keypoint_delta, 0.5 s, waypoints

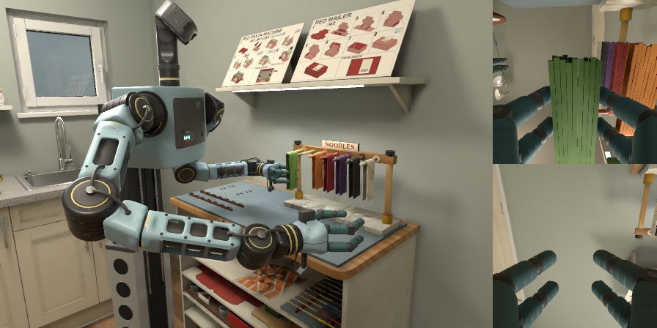R 214 275 659, 92 0 40, -40 0 92, 36, tips 18 -26 131, 19 26 131, -19 26 131, -19 -26 131. L 168 303 1246, 66 0 -75, 75 -5 66, 35, tips 19 26 130, 19 -26 131, -19 -26 131, -19 26 130. Base. Camera 1368, 0 20 98, 100 2 0

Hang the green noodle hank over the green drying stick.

R500500500t501500501i500500500m500501500r500499500 L524502523488500490510499508t500496499i500507498m500507498r500493499 B500500500
